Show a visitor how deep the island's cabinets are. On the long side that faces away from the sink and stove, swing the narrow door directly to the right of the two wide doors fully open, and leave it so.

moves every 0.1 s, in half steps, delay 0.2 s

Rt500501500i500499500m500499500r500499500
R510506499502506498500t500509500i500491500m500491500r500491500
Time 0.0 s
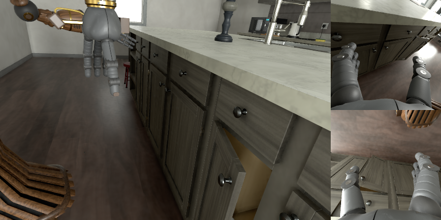C525 R468530358500600500450500587126t500425645i523574647m500574647r477574647e442445281 L449529550587536466473476407126t500576645i523426647m500426647r477426647e333498514

R526518497503516494500t500512500i500488500m500488500r500488500
R544528495505528489500t500511500i500489500m500489500r500489500
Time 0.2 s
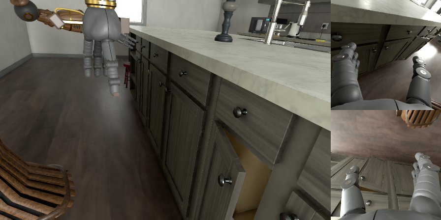C525 R468530358500600500450500587126t500425645i523573647m500573647r477573647e442445281 L448529550587536466473476407126t500576645i523426647m500426647r477426647e333498514

R559538491507536487500t500508499i500497499m500497499r500497499
R573544489510546485500i500496499m500496499r500496499
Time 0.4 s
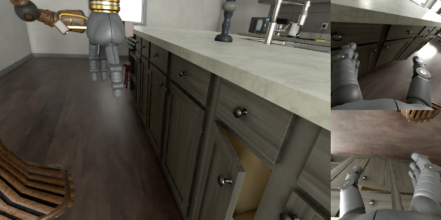C525 R470532358502600501455500589116t500432646i523566647m500566647r477566647e440448280 L449529550587536466473476407126t500576645i523426647m500426647r477426647e333498514

R581550486512552482500t500499500
R587550484514556482500t500500499i500497500m500497500r500497500
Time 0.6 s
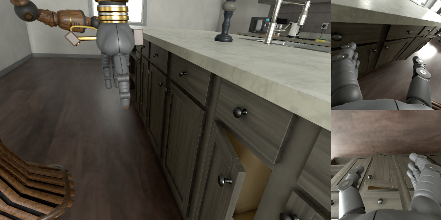C525 R479537357508600504471499596105t500438645i523561647m500561647r477561647e435457281 L449529550587536466473476407126t500576645i523426647m500426647r477426647e333498514

R590550481514560482500t500499500
R590548477516562484500t500504501i500497501m500497501r500497501
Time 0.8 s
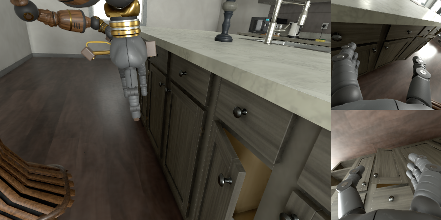C525 R488543355515599506492495600103t500438645i523558646m500558646r477558646e431465283 L449529550587536466473476407126t500576645i523426647m500426647r477426647e333498514

R590548477518564486500t500502500i500500501m500500501r500500501
R590546475519564488500i500501500m500501500r500501500
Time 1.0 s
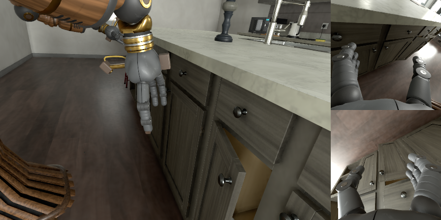C525 R498548353522597507514489598102t500438645i523558646m500558646r477558646e428473287 L449529550587536466473476407126t500576645i523426647m500426647r477426647e333498514

R590544475519566490500i500501500m500501500r500501500
R588542475521568491500
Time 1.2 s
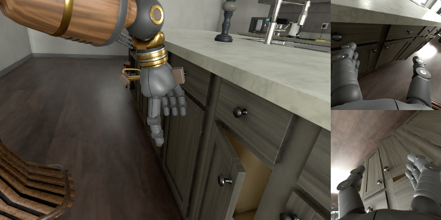C525 R508553350528596508537482591100t500440645i523557647m500557647r477557647e427480291 L449529550587536466473476407126t500576645i523426647m500426647r477426647e333498514

R584540480523568493500
R581538484524568495500
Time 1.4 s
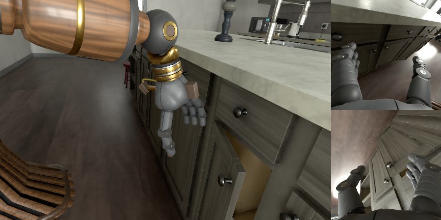C525 R518558348533594507557474578100t500440645i523558647m500558647r477558647e427486297 L449529550587536466473476407126t500576645i523426647m500426647r477426647e333498514

R579536491524566499500
R568528496522560501500
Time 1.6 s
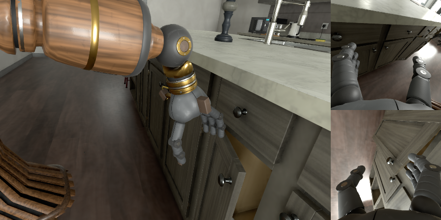C525 R527563346536593507574467558100t500440645i523558647m500558647r477558647e430491303 L449529550587536466473476407126t500576645i523426647m500426647r477426647e333498514

R555520502519550504500
R539512503515536504500
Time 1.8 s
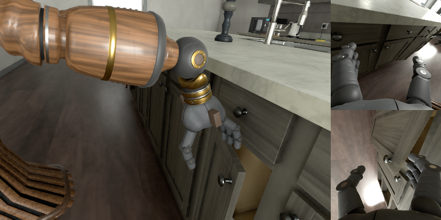C525 R535567345537593506586463535100t500440645i523558647m500558647r477558647e434495310 L449529550587536466473476407126t500576645i523426647m500426647r477426647e333498514

R523504503508522501500
R510500501504510500500
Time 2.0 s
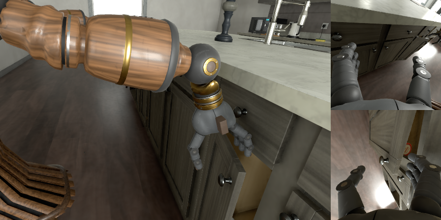C525 R541569345536593506591463517100t500440645i523558647m500558647r477558647e438497316 L449529550587536466473476407126t500576645i523426647m500426647r477426647e333498514

hold
hold
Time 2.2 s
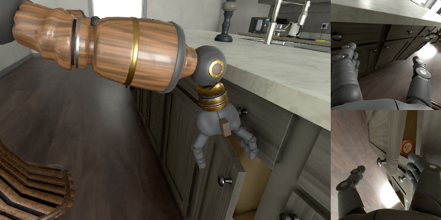C525 R543570346536593506592463510100t500440645i523558647m500558647r477558647e441497319 L449529550587536466473476407126t500576645i523426647m500426647r477426647e333498514

R500500500
hold
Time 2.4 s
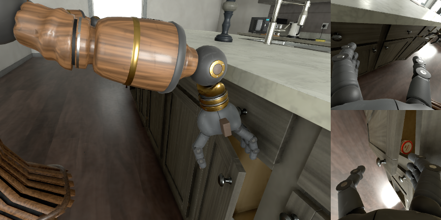C525 R543569346536593506592463510100t500440645i523558647m500558647r477558647e441497319 L449529550587536466473476407126t500576645i523426647m500426647r477426647e333498514

R504508500
R510520499
R514536500
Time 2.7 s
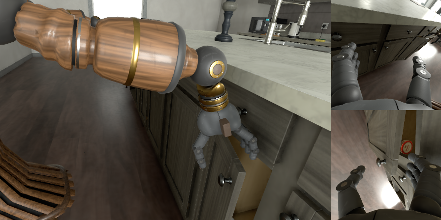C525 R543570346536593506592463510100t500440645i523558647m500558647r477558647e441497319 L449529550587536466473476407126t500576645i523426647m500426647r477426647e333498514

R516548502
R517548504
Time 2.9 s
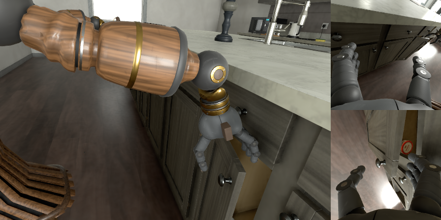C525 R544573345536593506592463510100t500440645i523558647m500558647r477558647e442497321 L449529550587536466473476407126t500576645i523426647m500426647r477426647e333498514

R514542502
R506532501
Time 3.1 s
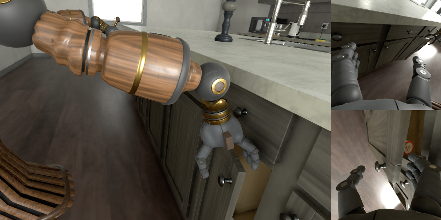C525 R546578346536593506592463510100t500440645i523558647m500558647r477558647e444498326 L449529550587536466473476407126t500576645i523426647m500426647r477426647e333498514

R494520501
R484508500
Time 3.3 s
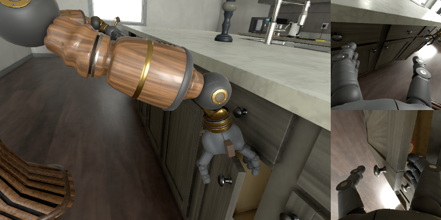C525 R548583346536593506593463510100t500440645i523558647m500558647r477558647e447498330 L449529550587536466473476407126t500576645i523426647m500426647r477426647e333498514

R480502500
R472500501500506500500
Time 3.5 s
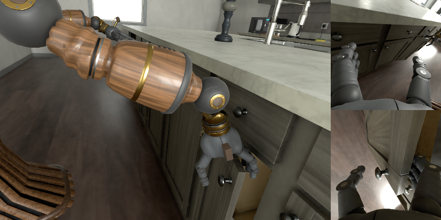C525 R547585346536593506592463510100t500440645i523558647m500558647r477558647e447499331 L449529550587536466473476407126t500576645i523426647m500426647r477426647e333498514

R464498502502512500500
R450500506504516500500i500499500
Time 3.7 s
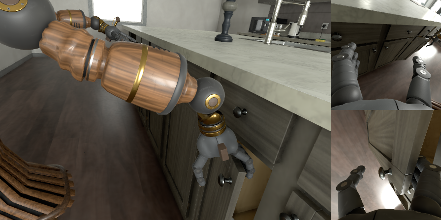C525 R544585346537593506592463509100t500440645i523558647m500558647r477558647e445500330 L449529550587536466473476407126t500576645i523426647m500426647r477426647e333498514

R439500511506522497500
R426500519508526499500
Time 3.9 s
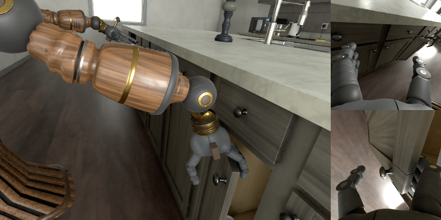C525 R541585347537593505593463506100t500440645i523559647m500558647r477558647e441501327 L449529550587536466473476407126t500576645i523426647m500426647r477426647e333498514

R417500528510530499500
R414500538512532499500
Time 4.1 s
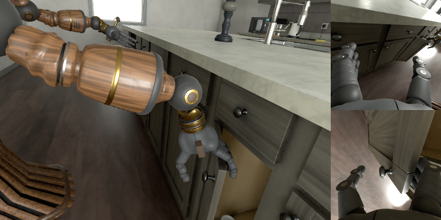C525 R535585348538592504593462497100t500440645i523559647m500558647r477558647e434502324 L449529550587536466473476407126t500576645i523426647m500426647r477426647e333498514

R417500546512530499500i500499500
R422500552512530499500
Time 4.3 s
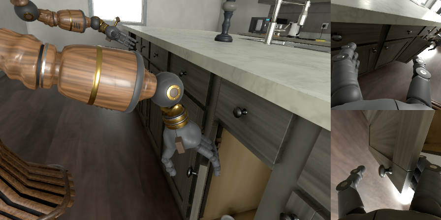C525 R523585352539592503591462482100t500440645i523559647m500558647r477558647e427504321 L449529550587536466473476407126t500576645i523426647m500426647r477426647e333498514

R426500559514530498500
R431498565514530498500
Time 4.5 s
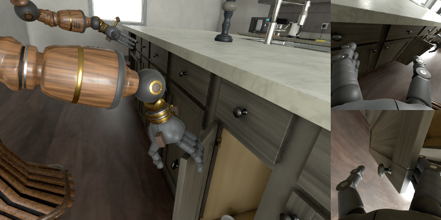C525 R514585357540592502588463471100t500440645i523558647m500558647r477558647e419506320 L449529550587536466473476407126t500576645i523426647m500426647r477426647e333498514

R436498570516528498500
R445496575516528498500
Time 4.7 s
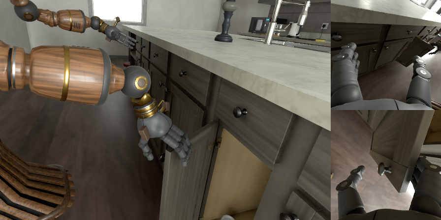C525 R506585364541591503583464459100t500440645i523558647m500558647r477558647e412508322 L449529550587536466473476407126t500576645i523426647m500426647r477426647e333498514

R451496580516528500500
R458494584518526500500
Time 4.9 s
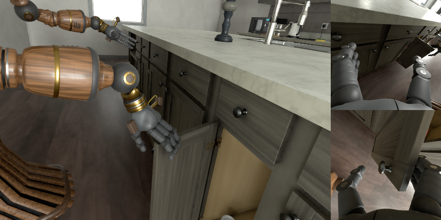C525 R500584372542591503578466448100t500440645i523558647m500558647r477558647e405511326 L449529550587536466473476407126t500576645i523426647m500426647r477426647e333498514

R464494587520526500500
R474494582518526500500
